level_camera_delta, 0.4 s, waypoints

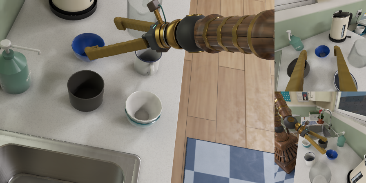R -19 831 792, -71 56 43, 52 0 85, 133. Camera 1886, 8 81 58, 100 -9 0

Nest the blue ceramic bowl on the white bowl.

R465559533500499500500
